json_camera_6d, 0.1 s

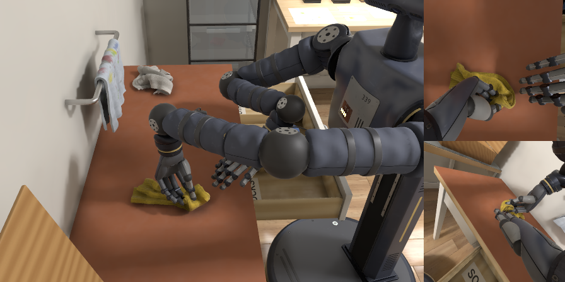R 106 107 1097, -5 79 61, -88 25 -40, 30, tips 55 104 74, 27 144 97, 4 153 102, -18 145 97, -40 123 85. L -54 140 1024, 45 89 0, 44 -22 -87, 1, tips 16 -40 124, 25 -57 125, 4 -55 126, -13 -50 122, -27 -52 109. Base. Camera 1550, 0 -77 -63
{"right": {"position": [0.106, 0.107, 1.097], "rotation": [0.467, 0.557, -0.687, -0.883, 0.249, -0.398], "gripper": 0.030, "thumb": [0.055, 0.104, 0.074], "index": [0.027, 0.144, 0.097], "middle": [0.004, 0.153, 0.102], "ring": [-0.018, 0.145, 0.097], "little": [-0.040, 0.123, 0.085]}, "left": {"position": [-0.054, 0.140, 1.024], "rotation": [0.779, -0.396, 0.486, 0.435, -0.216, -0.874], "gripper": 0.001, "thumb": [0.016, -0.040, 0.124], "index": [0.025, -0.057, 0.125], "middle": [0.004, -0.055, 0.126], "ring": [-0.013, -0.050, 0.122], "little": [-0.027, -0.052, 0.109]}, "base": [0.000, 0.000, 0.000]}

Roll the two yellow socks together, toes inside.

{"right": {"position": [0.107, 0.107, 1.097], "rotation": [0.467, 0.557, -0.687, -0.883, 0.250, -0.398], "gripper": 0.029, "thumb": [0.055, 0.104, 0.074], "index": [0.027, 0.143, 0.097], "middle": [0.004, 0.153, 0.102], "ring": [-0.018, 0.145, 0.097], "little": [-0.040, 0.123, 0.085]}, "left": {"position": [-0.056, 0.140, 1.028], "rotation": [0.779, -0.393, 0.489, 0.399, -0.292, -0.869], "gripper": 0.000, "thumb": [0.020, -0.079, 0.102], "index": [0.019, -0.036, 0.115], "middle": [0.005, -0.043, 0.119], "ring": [-0.013, -0.050, 0.122], "little": [-0.027, -0.052, 0.109]}, "base": [0.000, 0.000, 0.000]}
